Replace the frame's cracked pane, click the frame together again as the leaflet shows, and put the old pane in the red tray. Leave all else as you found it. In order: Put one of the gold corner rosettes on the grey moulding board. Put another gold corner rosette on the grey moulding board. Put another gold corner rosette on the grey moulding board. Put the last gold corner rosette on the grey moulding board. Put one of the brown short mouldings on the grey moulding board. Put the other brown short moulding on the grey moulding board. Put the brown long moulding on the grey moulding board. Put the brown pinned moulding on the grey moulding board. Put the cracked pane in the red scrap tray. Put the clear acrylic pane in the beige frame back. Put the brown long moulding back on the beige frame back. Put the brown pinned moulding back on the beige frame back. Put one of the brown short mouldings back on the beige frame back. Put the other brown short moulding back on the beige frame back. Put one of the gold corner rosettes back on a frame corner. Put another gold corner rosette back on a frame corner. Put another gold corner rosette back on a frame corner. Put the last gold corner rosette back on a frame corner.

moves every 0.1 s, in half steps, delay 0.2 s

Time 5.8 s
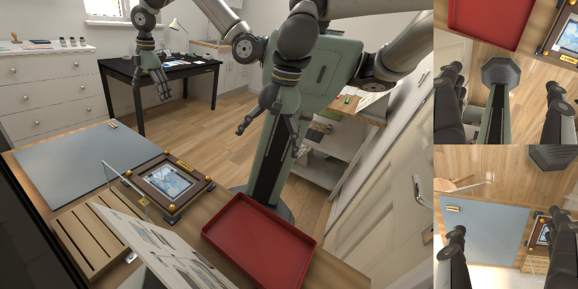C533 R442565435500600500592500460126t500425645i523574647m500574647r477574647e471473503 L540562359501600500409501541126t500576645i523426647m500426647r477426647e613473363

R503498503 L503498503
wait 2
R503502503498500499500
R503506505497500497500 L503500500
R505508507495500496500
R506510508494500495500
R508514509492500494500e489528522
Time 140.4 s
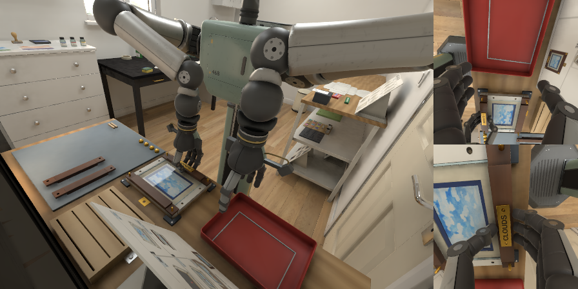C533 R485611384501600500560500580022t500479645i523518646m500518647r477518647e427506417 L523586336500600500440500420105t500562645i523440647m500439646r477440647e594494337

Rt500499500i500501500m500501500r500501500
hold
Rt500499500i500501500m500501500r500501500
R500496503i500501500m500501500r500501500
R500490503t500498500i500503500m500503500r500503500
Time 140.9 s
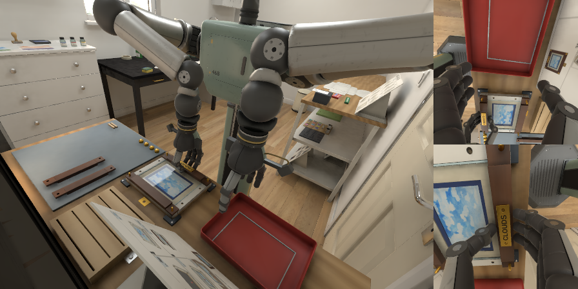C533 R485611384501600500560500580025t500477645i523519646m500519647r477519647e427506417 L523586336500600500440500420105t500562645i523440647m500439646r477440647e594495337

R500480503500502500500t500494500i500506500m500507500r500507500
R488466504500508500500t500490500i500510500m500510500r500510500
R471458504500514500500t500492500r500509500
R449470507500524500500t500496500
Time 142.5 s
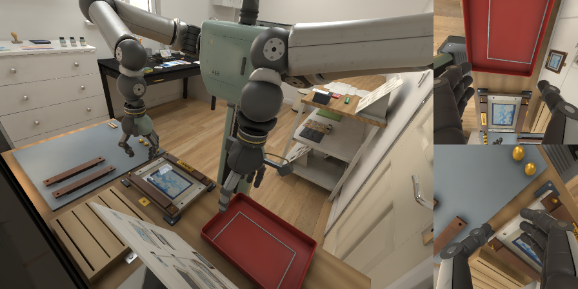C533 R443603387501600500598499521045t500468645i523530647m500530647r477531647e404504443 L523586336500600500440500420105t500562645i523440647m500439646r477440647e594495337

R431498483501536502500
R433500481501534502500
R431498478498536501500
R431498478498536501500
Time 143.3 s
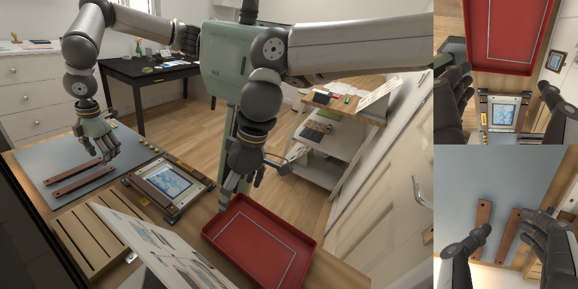C533 R413603379501600500595499468045t500468645i523530647m500530647r477531647e401507448 L523586336500600500440500420105t500562645i523440647m500439646r477440647e594495337

R437510481498534501500
R459524487498522501500
R481534494498510501500
R496526501
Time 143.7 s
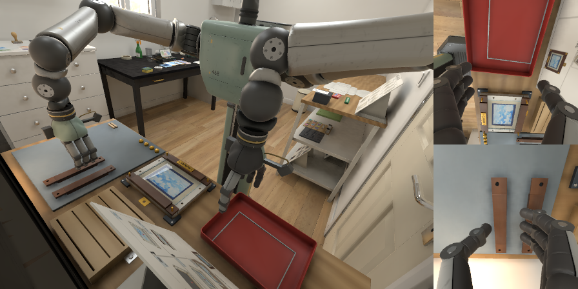C533 R397605374501600500582499442045t500468645i523530647m500530647r477531647e402511444 L523586336500600500440500420105t500562645i523440647m500439646r477440647e594495337

hold
hold
R501498502500502500500
Re506496491
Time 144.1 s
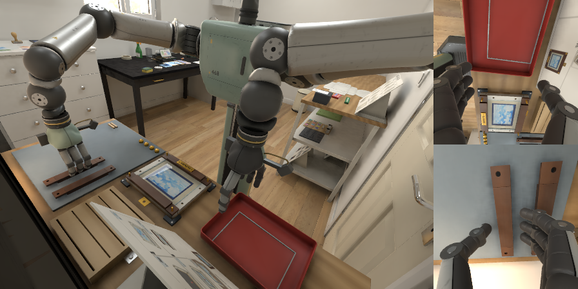C533 R395610374500600500580500441045t500468645i523530647m500530647r477531647e402513443 L523586336500600500440500420105t500562645i523440647m500439646r477440647e594495337

hold
hold
hold
hold
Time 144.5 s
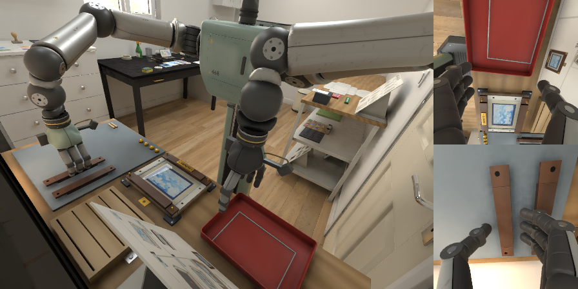C533 R395610373500600500580500440045t500468645i523530647m500530647r477531647e402513443 L523586336500600500440500420105t500562645i523440647m500439646r477440647e594494337

R500512503t500504500i500497500m500495500r500496500
R498524504t500505500i500495500m500494500r500494500
R500524503t500505500m500494500
R501514502t500505500i500495500m500493500r500494500
R501504502t500505500i500495500m500493500r500494500
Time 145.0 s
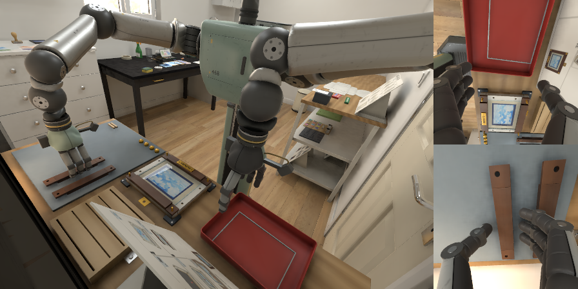C533 R395613374500600500580500440039t500470645i523528647m500527647r477528647e402514442 L523586336500600500440500420105t500562645i523440647m500439646r477440647e594494337

Rt500505500i500495500m500494500r500494500
Rt500505500i500495500m500493499r500494500
Rt500505500i500495500m500493499r500494499
Rt500501500i500495500m500498500r500494500
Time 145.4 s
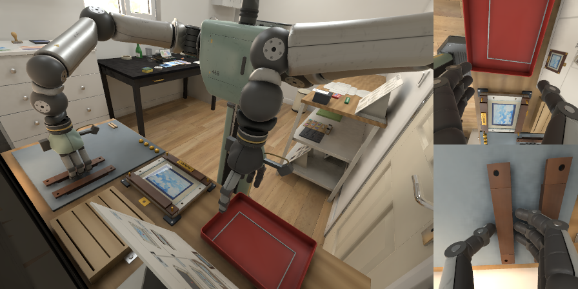C533 R395615373500600500580500440027t500475645i523523647m500520647r477521647e402515442 L523586336500600500440500420105t500562645i523440647m500439646r477440647e594494337

Ri500495500r500499499
Rt500502499i500499500m500498499r500499499
Rt500509497i500498499m500495498r500496498
Rt500516495i500495498m500492497r500493498
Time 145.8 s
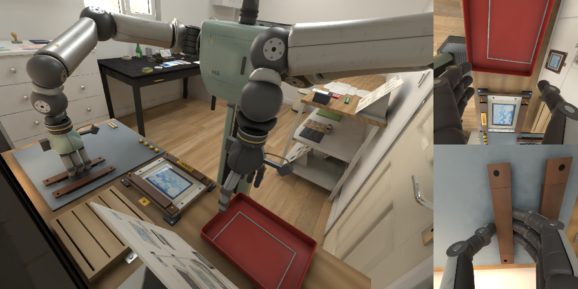C533 R395614373500600500580500440025t500476646i523518647m500518647r477518647e402515442 L523586336500600500440500420105t500562645i523440647m500439646r477440647e594494337

Rt500520493i500492497m500490497r500490497
Rm500490497
Rt500518493i500492497
R501498502m500489496
R501490502
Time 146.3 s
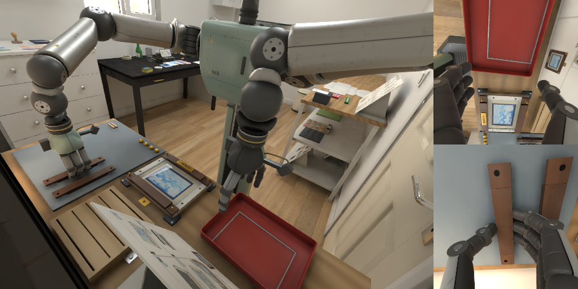C533 R395615373500600500580500440022t500478645i523518646m500518647r477517646e402515442 L523586336500600500440500420105t500562645i523440647m500439646r477440647e594494337

R501480502
R502454503
R511434505
R541442510e505458507
R575464516e508456504
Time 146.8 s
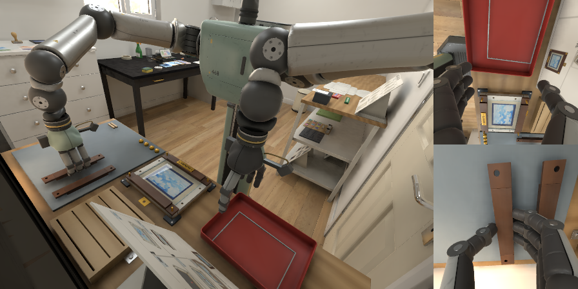C533 R395610373500600500580500440022t500478645i523518646m500518647r477518646e402513443 L523586336500600500440500420105t500562645i523440647m500439646r477440647e594494337

R597484519
R604494519
R603498520
R604498519500498500500e515488480
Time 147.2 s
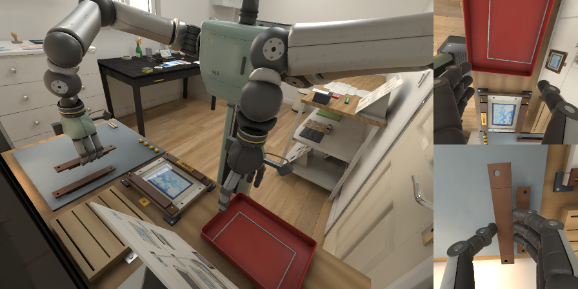C533 R409601376500600500580500440022t500478645i523518646m500518647r477518646e403505445 L523586336500600500440500420105t500562645i523440647m500439646r477440647e594495337

R603500520e523476474
R605498521e524484471
R603498520e521498468
R596500518e523504464
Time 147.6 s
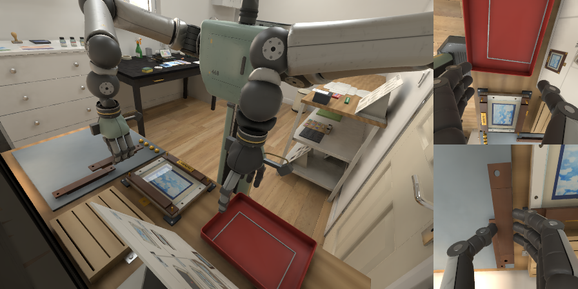C533 R432601380499600500580500441022t500478645i523518646m500518647r477518646e405502442 L523586336500600500440500420105t500562645i523440647m500439646r477440647e594494337

R571514514e518508470
R541522510e513518476
R516516506e505512489
Re500506497
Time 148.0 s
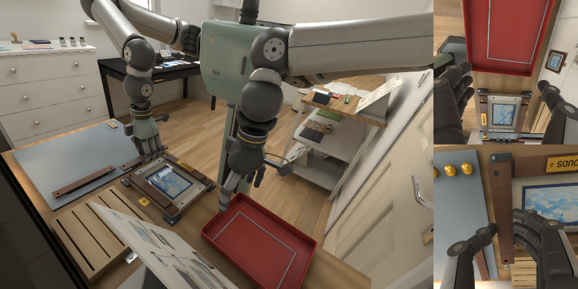C533 R452603383500600500580500441022t500478645i523518646m500518647r477518646e410502436 L523586336500600500440500420105t500562645i523440647m500439646r477440647e594495337

hold
R500498503
hold
R498504504499500498500
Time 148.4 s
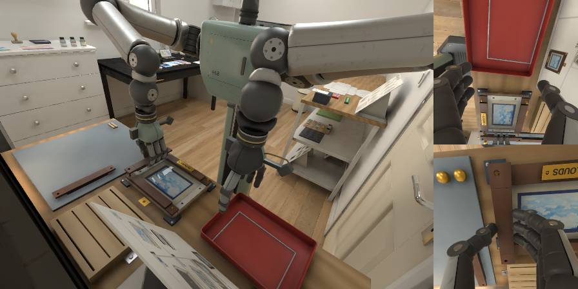C533 R454605384500600500580500441022t500478645i523518646m500518647r477518646e410503434 L523586336500600500440500420105t500562645i523440647m500439646r477440647e594495337

R498508504498500497500
R498510504
R500510503
R500510503
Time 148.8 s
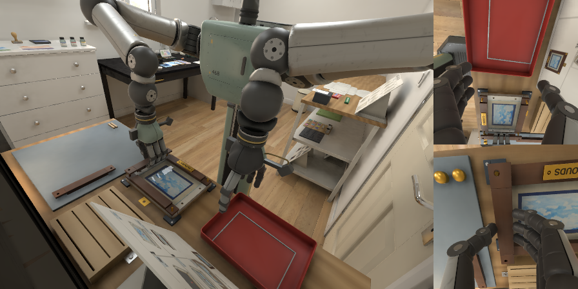C533 R454606384501600499580499441022t500478645i523518646m500518647r477518646e409504435 L523586336500600500440500420105t500562645i523440647m500439646r477440647e594495337

R500508503
R500508503
R498506501
R498506501
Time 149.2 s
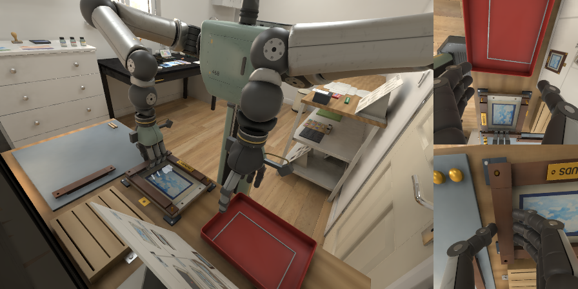C533 R453609384501600499580498441022t500478645i523518646m500518647r477517646e409506435 L523586336500600500440500420105t500562645i523440647m500439646r477440647e594495337

R500506503
hold
R501502504
R501502504
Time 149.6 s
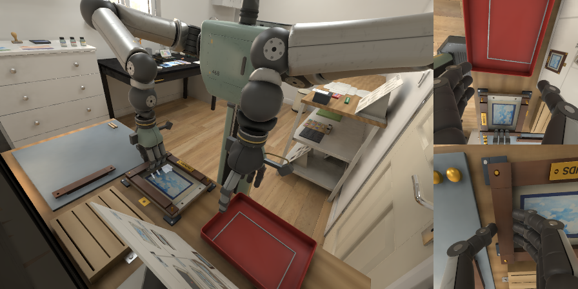C533 R453610384501600499580498440022t500478645i523518646m500518647r477517646e409507435 L523586336500600500440500420105t500562645i523440647m500439646r477440647e594495337

R501506504
hold
hold
hold
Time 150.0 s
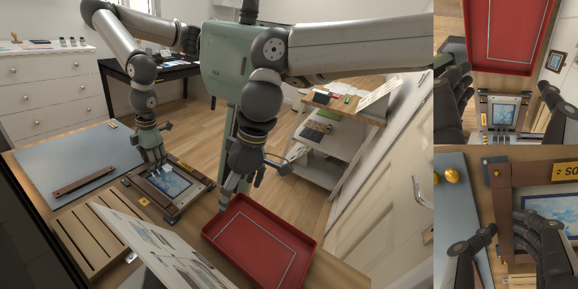C533 R454611384501600499580498440022t500478645i523518646m500518647r477517646e409508435 L523586336500600500440500420105t500562645i523440647m500439646r477440647e594495337

R501498502t500510496i500494498m500493498r500494498
Rt500502500i500499500m500499500r500499500
Rt500499500i500501500m500501500r500501500
R500498503
Rt500500499i500501500m500501500r500501500
R500496503t500499500i500501500m500501500r500501500
R500488503t500496500i500504500m500504500r500504500
R498480501t500492500i500508500m500509500r500509500
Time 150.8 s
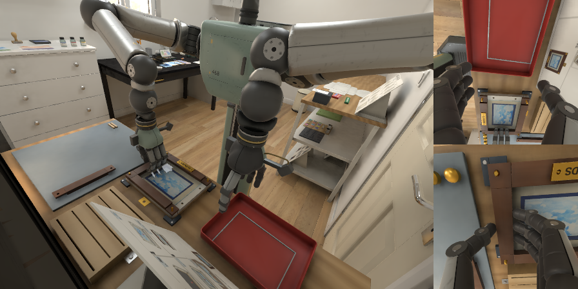C533 R454611384501600499580498441026t500476645i523520647m500519647r477519647e409508434 L523586336500600500440500420105t500562645i523440647m500439646r477440647e594495337

R485466496t500491500i500510500m500511500r500511500
R466458487t500494500r500508500
R440470474
R419488465e497488510
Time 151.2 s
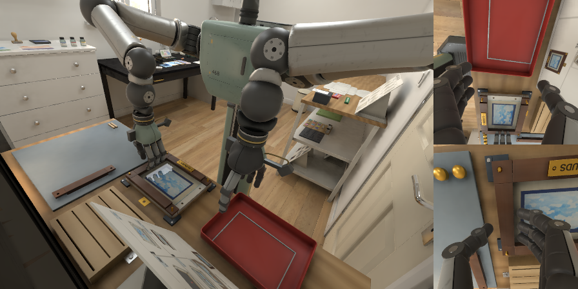C533 R451606383501600499580498441041t500469645i523527647m500528647r477528647e409505436 L523586336500600500440500420105t500562645i523440647m500439646r477440647e594495337

R409498459e500494503
R408498457501500502500
R408500460
R411500460500502503500
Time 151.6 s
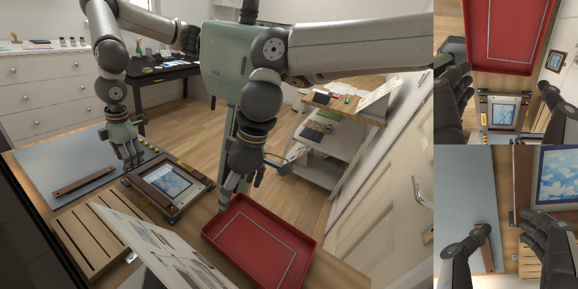C533 R431603373501600500580499441046t500468645i523530647m500531647r477530647e408503438 L523586336500600500440500420105t500562645i523440647m500439646r477440647e594494337

R412504462
R417510463
R448526478
R477534492
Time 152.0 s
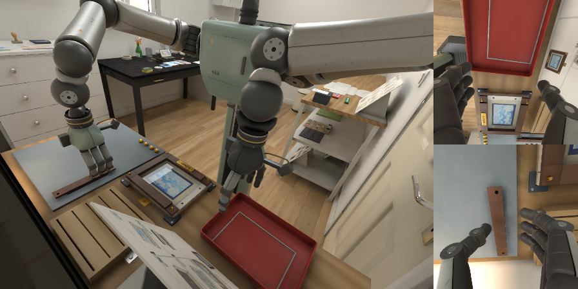C533 R414604366501600500580500440046t500468645i523530647m500531647r477530647e409505435 L523586336500600500440500420105t500562645i523440647m500439646r477440647e594494337

R494522499
hold
R501498502
hold
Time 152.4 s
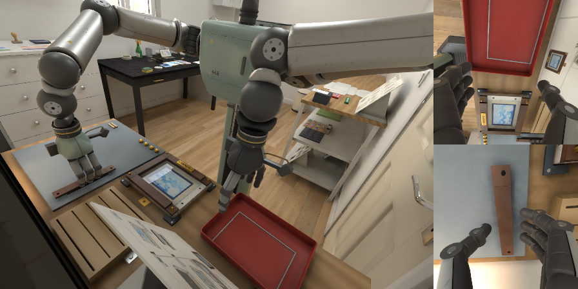C533 R409609363500600500580500440046t500468645i523530647m500531647r477530647e410509432 L523586336500600500440500420105t500562645i523440647m500439646r477440647e594494337

R500502503t500502500i500498500m500497500r500498500
R501514504t500505500i500495500m500494500r500494500
R501526504500502500500
R500524503t500506500i500495500m500494500r500494500
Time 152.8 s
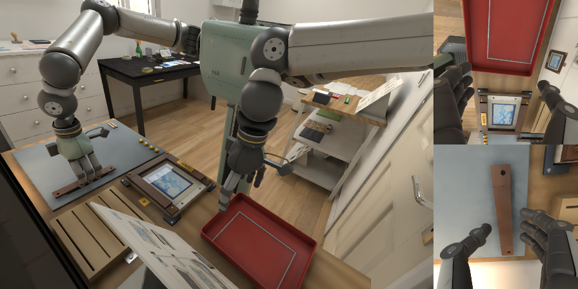C533 R409610363500600500580500440044t500468645i523530647m500530647r477529647e410509432 L523586336500600500440500420105t500562645i523440647m500439646r477440647e594494337

R500516503t500506500i500495500m500494500r500494500e507506490
Rt500506500i500495500m500494500r500494500e505500494
Rt500506500i500495500m500494500r500494500
Rt500506500i500495500m500494500r500494500
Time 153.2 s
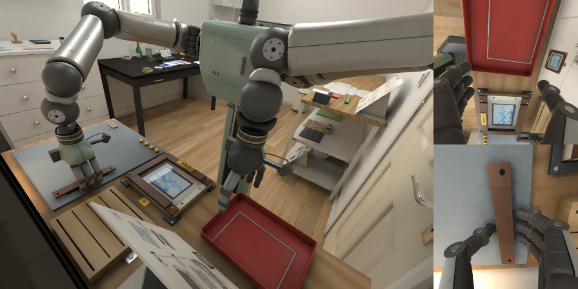C533 R409615363500600500579500439031t500474645i523524647m500523647r477522647e411512431 L523586336500600500440500420105t500562645i523440647m500439646r477440647e594495337

Rt500503500i500495500m500494500r500494500
Rt500500499i500498500m500499500r500499500
Rt500508497i500497499m500496498r500496498
Rt500515495i500495498m500493497r500493497
Rt500520492i500492497m500490496r500491496
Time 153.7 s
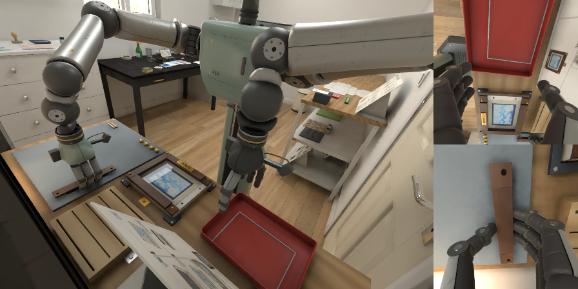C533 R409614363500600500579500439024t500477646i523519647m500519648r477518648e410511432 L523586336500600500440500420105t500562645i523440647m500439646r477440647e594495337

Rt500519493m500491497r500491497
Ri500492497
Rr500490497
Rm500490497
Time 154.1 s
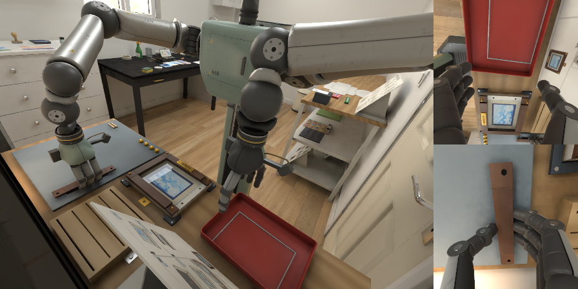C533 R409615363500600500579500439022t500479645i523519647m500518647r477518647e410511432 L523586336500600500440500420105t500562645i523440647m500439646r477440647e594495337

R501496502
R501490502
R501478502
R502454506
R508434511
R533440533
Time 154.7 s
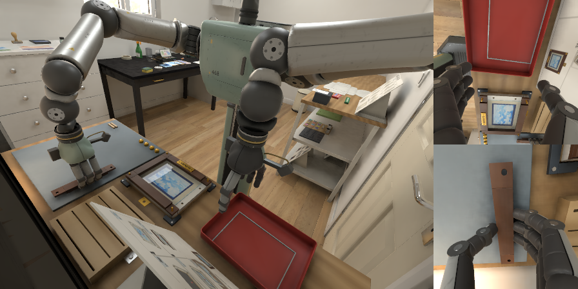C533 R409613363500600500579500439022t500479645i523519646m500518647r477518647e410510432 L523586336500600500440500420105t500562645i523440647m500439646r477440647e594495337

R561462555
R576486569e479482537
R581496570e485486530
R590498561502498499500
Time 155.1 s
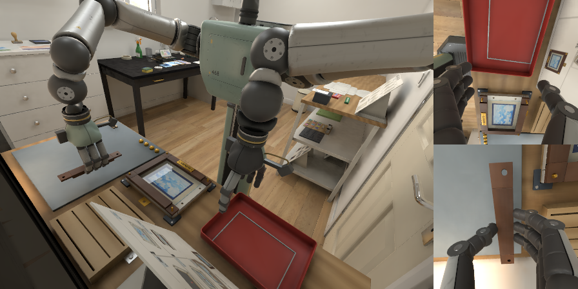C533 R416602369500600499579500439022t500479645i523519646m500518647r477518647e407503439 L523586336500600500440500420105t500562645i523440647m500439646r477440647e594495337

R597498547
R602498523
R604500495
R603500469500498500500e551502430
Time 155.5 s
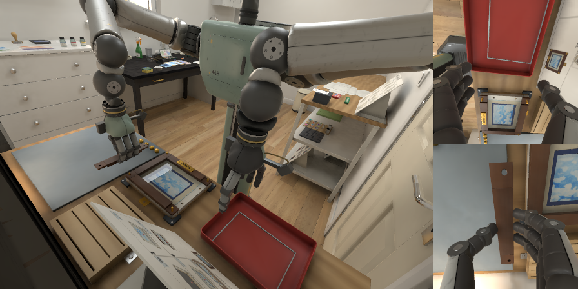C533 R438601383500600500580500440022t500479645i523519646m500518647r477518647e406501441 L523586336500600500440500420105t500562645i523440647m500439646r477440647e594495337

R599500452e562500424
R594498446e567506425
R593498444e572508429
R594498443499498498500e580506433
